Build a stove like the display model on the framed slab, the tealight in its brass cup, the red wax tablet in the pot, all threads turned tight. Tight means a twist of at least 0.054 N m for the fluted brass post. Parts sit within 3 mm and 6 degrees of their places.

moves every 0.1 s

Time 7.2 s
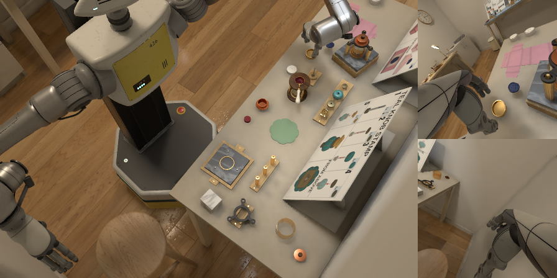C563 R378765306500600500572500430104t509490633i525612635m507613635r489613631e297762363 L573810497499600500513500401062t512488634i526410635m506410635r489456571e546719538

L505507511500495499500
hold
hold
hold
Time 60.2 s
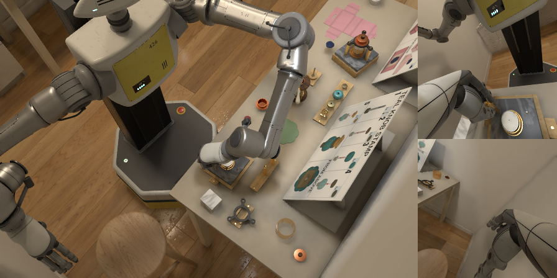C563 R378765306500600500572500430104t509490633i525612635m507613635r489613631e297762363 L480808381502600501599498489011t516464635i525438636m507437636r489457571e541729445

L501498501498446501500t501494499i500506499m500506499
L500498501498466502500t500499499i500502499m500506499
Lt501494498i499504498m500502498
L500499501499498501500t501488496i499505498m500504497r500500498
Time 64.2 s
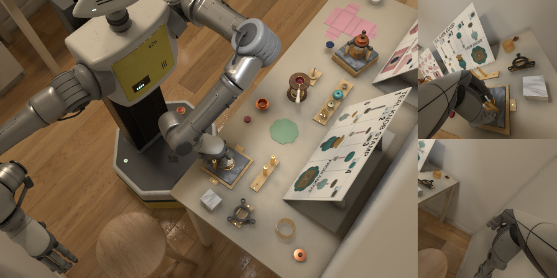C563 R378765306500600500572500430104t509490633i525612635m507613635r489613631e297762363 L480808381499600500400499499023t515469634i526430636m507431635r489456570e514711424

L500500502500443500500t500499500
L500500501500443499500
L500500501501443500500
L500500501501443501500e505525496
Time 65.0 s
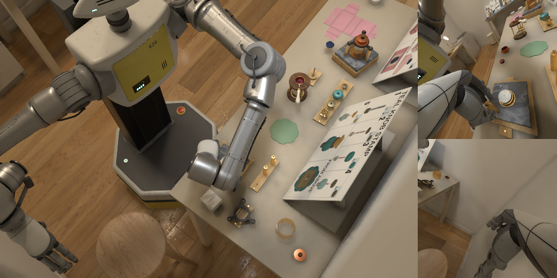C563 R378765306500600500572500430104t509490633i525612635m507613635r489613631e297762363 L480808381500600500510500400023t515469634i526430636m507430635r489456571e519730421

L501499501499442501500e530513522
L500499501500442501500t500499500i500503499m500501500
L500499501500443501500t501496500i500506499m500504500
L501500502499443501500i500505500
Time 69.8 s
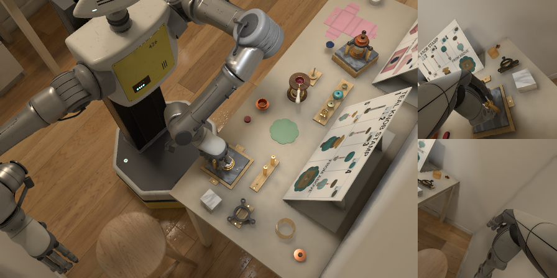C563 R378765306500600500572500430104t509490633i525612635m507613635r489613631e298762363 L480808381500600500408500539019t516467635i526432635m507432635r489456570e515707427

L499498502r500501502
L499493502t500499500
L500487501t500501500i500498500m500499500
L503478501t499503500i500496500m500496500e498485508
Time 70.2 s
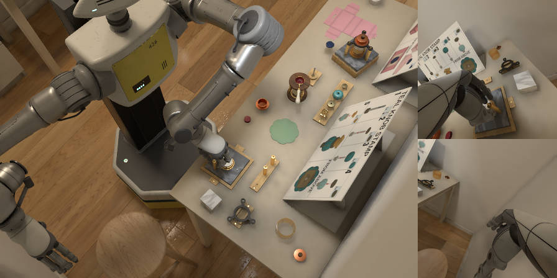C563 R378765306500600500572500430104t509490633i525612635m507613635r489613631e297762363 L480805381500600500408500538021t515468634i526431635m507431636r489456572e515705428

L506473501500499500500
L518476499500496500500
L532484497500493500500
L544494495500491500500
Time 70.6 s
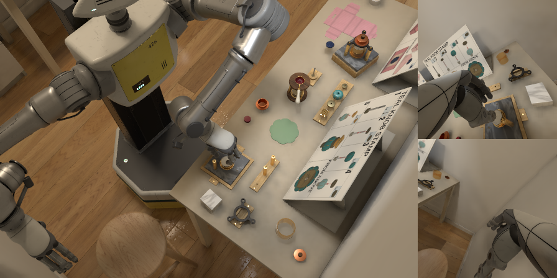C563 R378765306500600500572500430104t509490633i525612635m507613635r489613631e297762363 L489796380500600500405500532027t515471634i526428635m507428636r489457572e519699435

L548501495500490500500
L550504495500490500500
L549505495499490499500
L545505495499490499500
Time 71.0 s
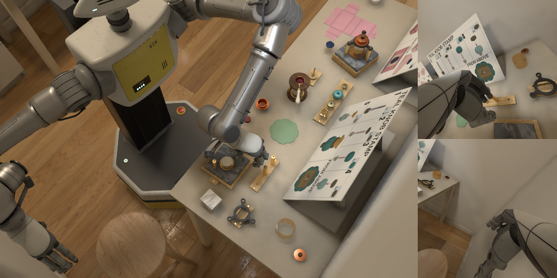C563 R378765306500600500572500430104t509490633i525612635m507613635r489613631e297762363 L510798377500600500402500518027t515471634i526428635m507427636r489457572e528703441

L539504496500492499500
L529502498500494499500
L518501499499496499500
L508500500
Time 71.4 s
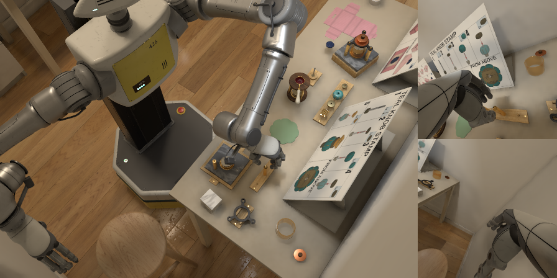C563 R378765306500600500572500430104t509490633i525612635m507613635r489613631e297762363 L521799375500600500400500510027t515471634i526428635m507427636r489457572e531706444

hold
L500499502500500500500
hold
L500499501
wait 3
L500503501
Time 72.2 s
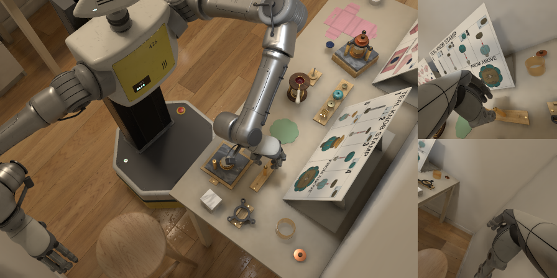C563 R378765306500600500572500430104t509490633i525612635m507613635r489613631e297762363 L521799375500600500400500510027t515471634i526428635m507427636r489457572e532706444

L500507501
L500512501
L500516501
L500516501
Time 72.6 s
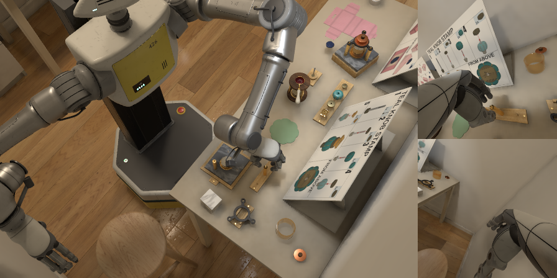C563 R378765306500600500572500430104t509490633i525612635m507613635r489613631e297762363 L521803375500600501400500509027t515471634i526428635m507427636r489457572e532709442

L500513501t500497500i500501500m500502500
L500509502i499500500m500501499
L500505502t501493499i499502500m500503499r500500499
L500502502t500499500i500501500m500502500r500500499
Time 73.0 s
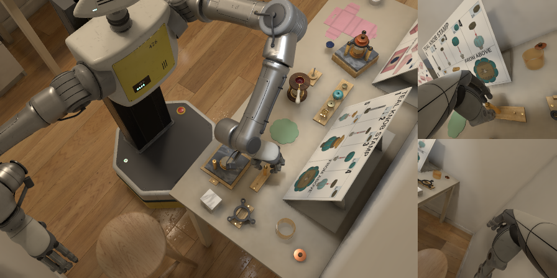C563 R378765306500600500572500430104t509490633i525612635m507613635r489613631e297762363 L521809375500600501400500509022t516467634i525429635m507429635r489457571e532712441

L500500501t500499500i500499500m500500501
Lt500495499i500502500m500502500r500500499
Lt500500501i500501500m500501500r500500501
Lt500498500i500504500m500505500r500500501
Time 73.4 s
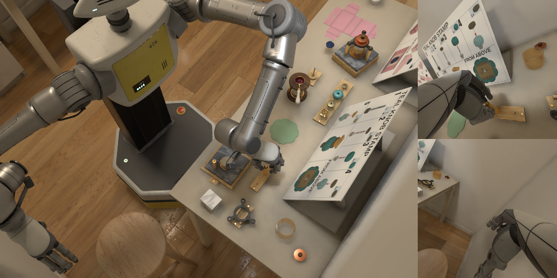C563 R378765306500600500572500430104t509490633i525612635m507613635r489613631e297762363 L521809375500600500400500510017t516464634i525430635m507431635r489457570e532712441

Lt500497500i500504500m500505500
Lt501495500i500504500m500505500
Li500504500m500505500
Lt501497500i500504500m500505500
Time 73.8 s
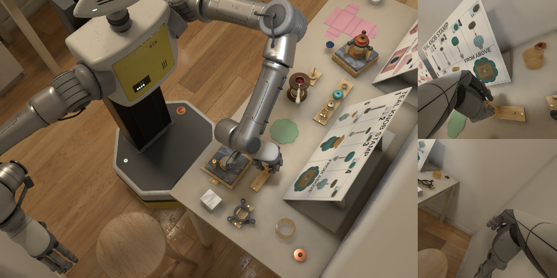C563 R378765306500600500572500430104t509490633i525612635m507613635r489613631e297762363 L521809375500600500400500510009t517461634i525435635m507437636r489456571e532712441

Lt500501500i500504500m500503500
Li500504500m500500499
Li500505500
Lt500499500i500505500
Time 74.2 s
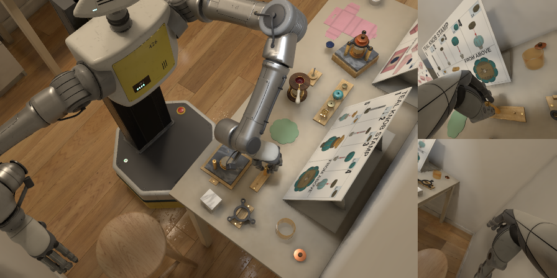C563 R378765306500600500572500430104t509490633i525612635m507613635r489613631e297762363 L521809375500600500400500510008t516462635i526439635m507438635r489456571e532712441

Li500502500
Lt501493498i499501499m500502499r500500499
Lt501491497i499501499m500503499r500500497
Lt501492497i499502499
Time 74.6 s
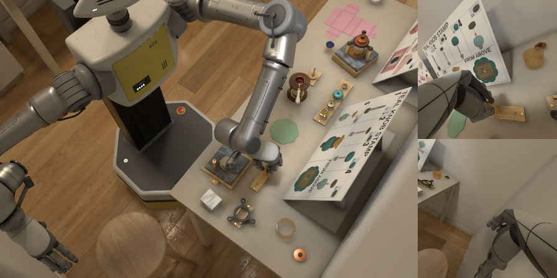C563 R378765306500600500572500430104t509490633i525612635m507613635r489613631e297762363 L521809375500600500400500510005t517461634i525440636m507438635r489456570e532712441

Lt500492498i499504499m500504499r500500497
Lt500491498i499505498m499505498r500500497
Lt500491498r500500497
Lt500491497r500500497
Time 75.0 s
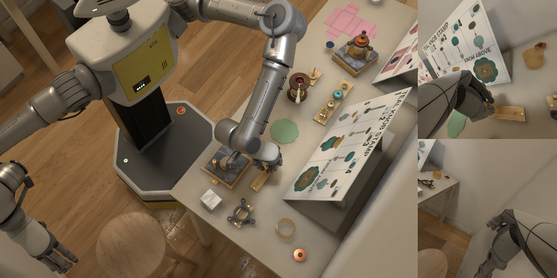C563 R378765306500600500572500430104t509490633i525612635m507613635r489613631e297762363 L521809375500600500400500510004t517460634i525441635m506439635r489456566e532712441

Lt500491497m500505498r500499497
L500498502t500491497r500499497
L500492502t500491497r500499497
L499485502499499500500t500491497e497490502
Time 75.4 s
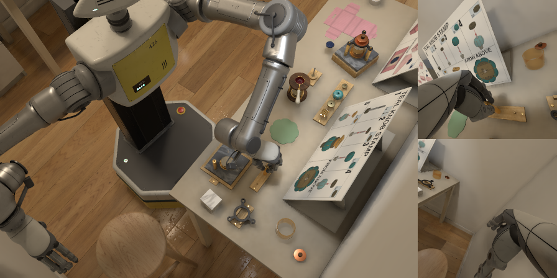C563 R378765306500600500572500430104t509490633i525612635m507613635r489613631e297762363 L521808375500600500400500510004t517460634i525441635m507439635r489455562e532711441

L492482507499495500500t500491497r500499498
L483482513500489500500t500491497
L475487517500484500500t500491497r500498499
L471494520501482500500t500489496i499505498m500506497
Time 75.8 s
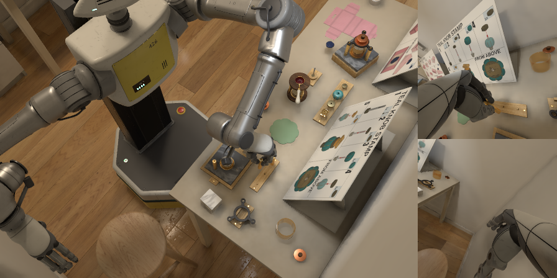C563 R378765306500600500572500430104t509490633i525612635m507613635r489613631e297762363 L515802379500600499400500495004t517460634i525441635m507439635r489454560e529706440

L470499521501481500500t500488496i499506498
L470501521500480501500t500487496m500507497
L470502521500480501500t500487496
L470503522501480500500t500487496
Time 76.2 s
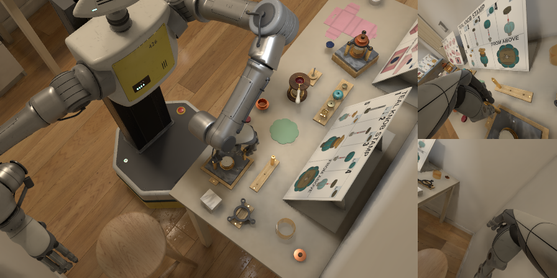C563 R378765306500600500572500430104t509490633i525612635m507613635r489613631e297762363 L503802388500600499405500468003t517459634i526441635m507439635r489453560e525707435

L472503521501481500500t500488496e489505487
L474502519501483501500t500488496e490504489
L481501514501487501500t500488496
L488501510501492501500t500488496
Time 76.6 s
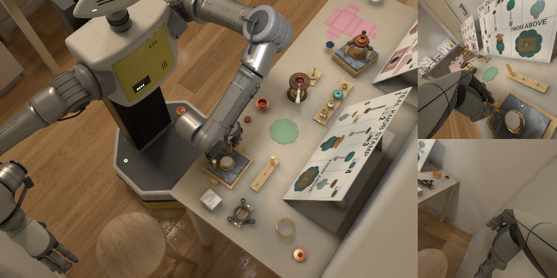C563 R378765306500600500572500430104t509490633i525612635m507613635r489613631e297762363 L493803395500600500415500448003t517459634i526441635m507439635r489453560e521708431

L494501506500496500500t500488496
Lt499488496
Lt499488496
L500499501t499488496
Lt499488496
Lt499488496
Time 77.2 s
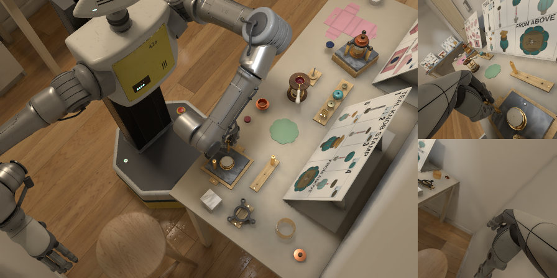C563 R378765306500600500572500430104t509490633i525612635m507613635r489613631e297762363 L491803396501600500418500443003t517459634i526441635m507439635r489453560e521709431

Lt499488496
Lt499488496
Lt499488496
L500501501t499488496
L499504501t499488496
L499507501t499488496
L500508501t499488496
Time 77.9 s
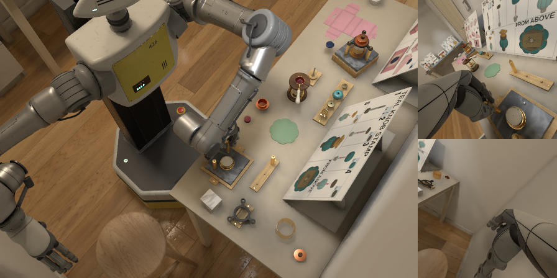C563 R378765306500600500572500430104t509490633i525612635m507613635r489613631e297762363 L491805396500600500418500443003t517459634i526441635m507439635r489453560e521710430

L500507501t499488496
L500504502t499488496
Lt499487496
Lt499487495
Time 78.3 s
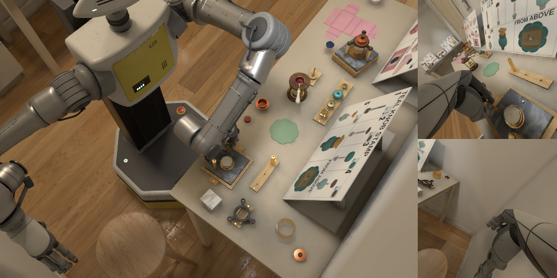C563 R378765306500600500572500430104t509490633i525612635m507613635r489613631e297762363 L491807396501600500417500444004t517460634i526442635m507439635r489453560e521711429

Lt499487495
Lt499487495
L500500502500503501500t499487495
L500500502500521501500t499487495
L500500502500541500500t499487496
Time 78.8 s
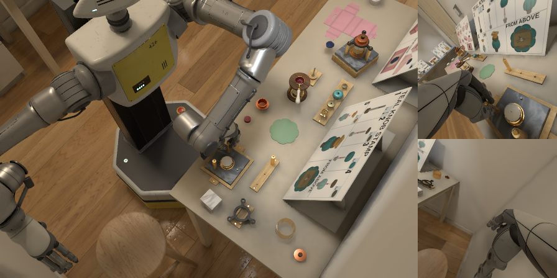C563 R378765306500600500572500430104t509490633i525612635m507613635r489613631e297762363 L491807396500600500408500461004t517461634i525442635m507440634r489453560e521710430

L500500502500551500500t499486496
L500500502500553500500t499486496i499504499e506482516
L501500502499553500500t499486495
L501500502499554500500t499487495
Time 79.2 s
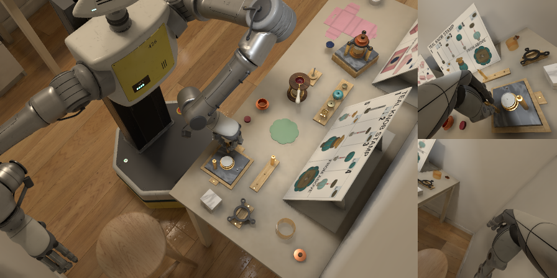C563 R378765306500600500572500430104t509490633i525612635m507613635r489613631e297762363 L491807396500600500407500536004t517461634i525442635m507440634r489453560e524703437

L501500501500553500500t499486495i499504498
L501500501500553500500t499486495e523490539
L501499501499553500500t499486496
L501499502499551500500t499489497i499502499m499504498e520492542
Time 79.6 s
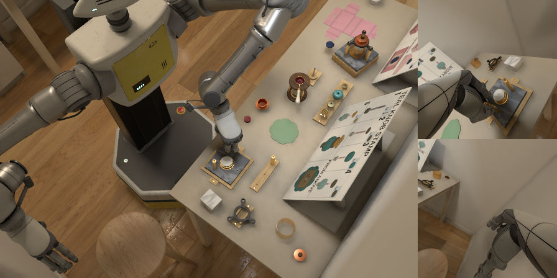C563 R378765306500600500572500430104t509490633i525612635m507613635r489613631e298762363 L491807396500600501458499591004t517461634i525442635m507440634r489453560e533699453

L501499501499540500500t500496499i500501500m500501499
L501499501499527500500t500501500i500501500m501500500
Li500500499m500499500
L501499501500500501500t500501500i500499500m500499500
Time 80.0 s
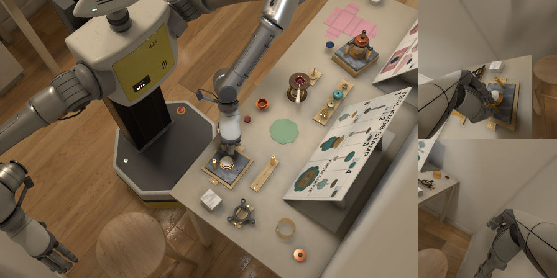C563 R378765306500600500572500430104t509490633i525612635m507613635r489613631e297762363 L491807396500600500490500599007t516463635i526441635m507439634r489453560e537696461

L501499501500492501500i500498500m500499500
L501500501500485500500t500502499i500497500m500497500
L500500501500469500500t499506499i500490500m500493500r500501503e493508476
L499500501500454500500t499507499i500488500m500493500r500503506
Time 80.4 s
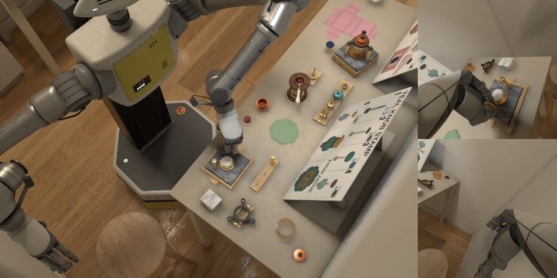C563 R378765306500600500572500430104t509490633i525612635m507613635r489613631e297762363 L491807396499600501465499594013t516465634i526437635m507436634r489453561e536699457

L499499500500447499500t499504500i500492500m500495501r500503507e476509453
L499499501500445499500i500498501r500502507
L499499501500444499500t500499501m500499501
L500500502500444499500r500500503e477515464
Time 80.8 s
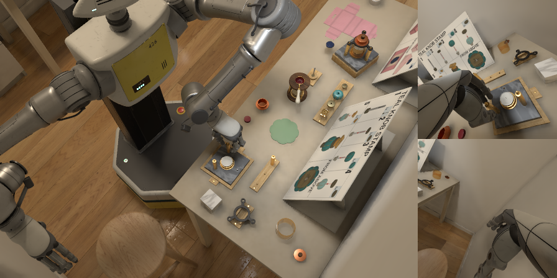C563 R378765306500600500572500430104t509490633i525612635m507613635r489613631e297762363 L491807396499600499405499532023t515469634i526430636m507430635r489457570e527703440

L500500502501444499500
L499500501501445499500r500500501
L499500501501445500500
L500500501500444500500e498520488
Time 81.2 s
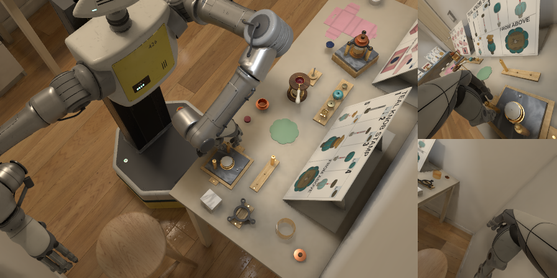C563 R378765306500600500572500430104t509490633i525612635m507613635r489613631e297762363 L491807396500600500407500462023t515469635i526430636m507430635r489457571e522711431

L501500501500444500500
L500500501500445500500
L500500501500445501500
L500500501500444501500
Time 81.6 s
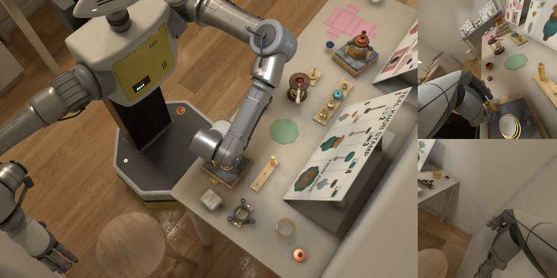C563 R378765306500600500572500430104t509490633i525612635m507613635r489613631e297762363 L491807396501600500473500404023t515469635i526430636m507430635r489457571e526719430

L501500501500444501500e520515515
L501500501500444501500
L500499501499444501500
L501499501499444500500
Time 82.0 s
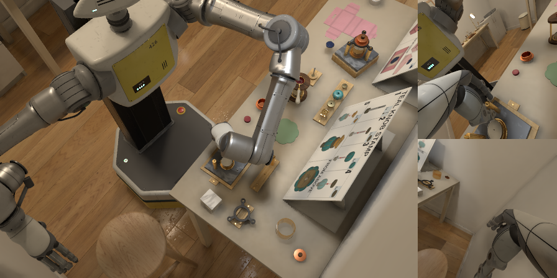C563 R378765306500600500572500430104t509490633i525612635m507613635r489613631e297762363 L491807396501600500551500414023t515469635i526430636m507430635r489457571e535724439

L501500501499444501500
L501500501499444501500t500497500i500503500m500502500e526501541
L501499501499444501500t501494500i500506500m500505500
L500498501499444501500i500506500m500505500
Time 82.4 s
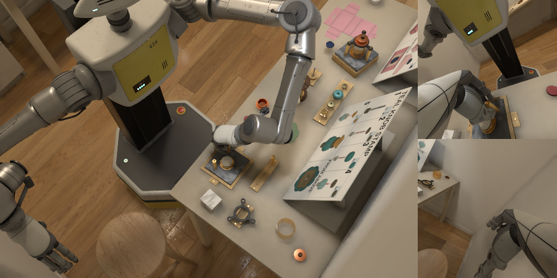C563 R378765306500600500572500430104t509490633i525612635m507613635r489613631e297762363 L491807396501600501598499478015t516465635i526434636m507434636r489457571e546724455

L501499501499444501500t501495500i500507500m500506500
L501499501498444501500t501495500i500507500m500506500
L500499501498444501500t500500499i500507500m500506500
L500498501498448501500i500507499m500506499
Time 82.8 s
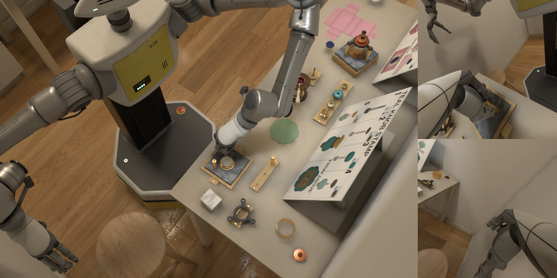C563 R378765306500600500572500430104t509490633i525612635m507613635r489613631e297762363 L491807396500600502583499555007t516463635i526441636m507440636r489457571e550716471

L500497501498467501500t501494499i499503499m500501499
L501498501498487500500t501487497i499503498m499503498r500500498
Lt502483495i498505497m499506496r500500497
L501499501t502483495i498507497r500500497
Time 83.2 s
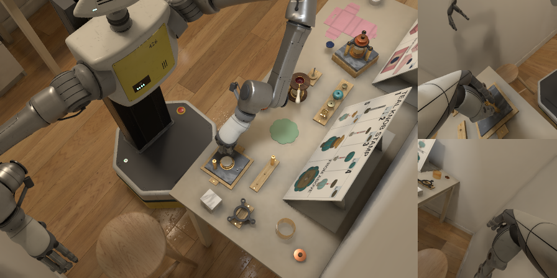C563 R378765306500600500572500430104t509490633i525612635m507613635r489613631e297762363 L491807396500600500571500571004t517461634i526442636m507441635r489456569e548709473

L500499500500504500500t501486495r500500497
L499499500500523500500t501486496i498509497r500500497e507521496
L499499500500543500500t501486496r500500497
L500499500499553500500t501486496r500500497
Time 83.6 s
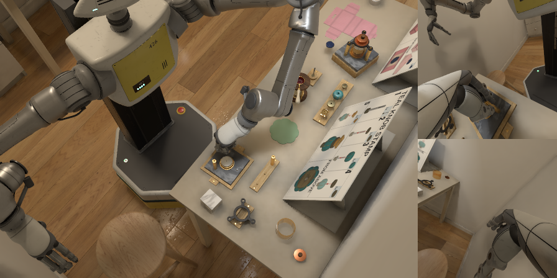C563 R378765306500600500572500430104t509490633i525612635m507613635r489613631e297762363 L491807396500600501589500546003t517460635i526442636m507441635r489456566e550716471

L500500501500555500500t501486495i497508497m500505498r500499497
L499500501500556500500t500486495r500499497
L499500501500557500500t500486495
L500500501500556500500t500486495r500499498
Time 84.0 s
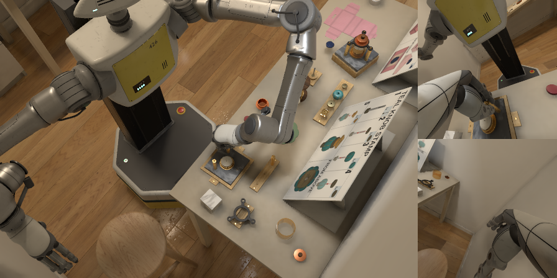C563 R378765306500600500572500430104t509490633i525612635m507613635r489613631e297762363 L491807396499600499591500458002t517460634i526442636m507441635r489455562e547725456

L500500501501556499500t500486495
L499500501501556499500t500486495r499499499e470497455
L499500501500556499500t500486495r499499499
L500499501500556499500t500486495
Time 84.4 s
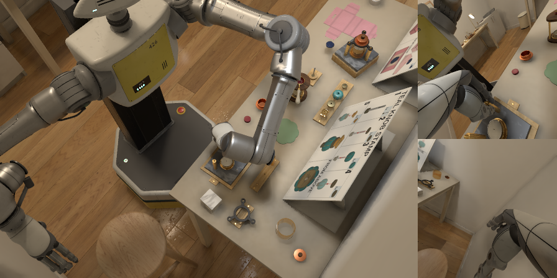C563 R378765306500600500572500430104t509490633i525612635m507613635r489613631e297762363 L491807396499600500542500409002t517460634i526442636m507441635r489454560e536725439

L500499501500556499500t499486495m500504498
L500500502500556499500t499486495
L500500502500556498500t499486495e476483482
L500500501500556498500t499486495m500504499
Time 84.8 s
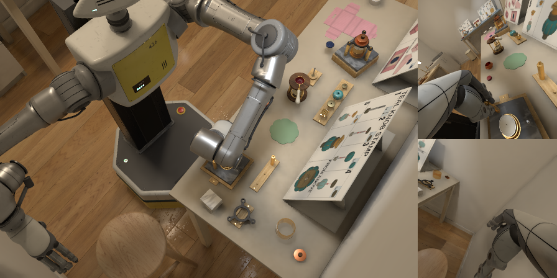C563 R378765306500600500572500430104t509490633i525612635m507613635r489613631e297762363 L491807396500600500453499412003t517460634i526442636m507441634r488454560e526720431

L500499501500556499500t499485495
L501499501500555500500t499485495m500503499
L501500501500555499500t499486495e494479504
L501500501500555499500t499485495
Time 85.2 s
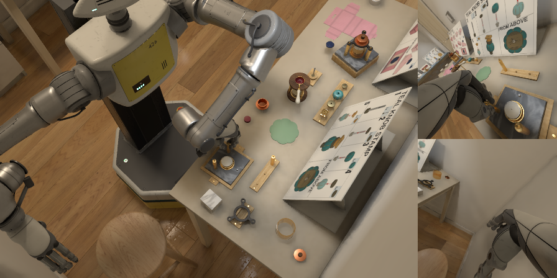C563 R378765306500600500572500430104t509490633i525612635m507613635r489613631e298762363 L491807396500600500403500474003t517460634i526442636m506442635r488454560e523712431

L500499501500554500500t499485495
L501499501500554500500t498485495
L501500501499555500500t498485495e514483527
L500500501499554500500t498485495
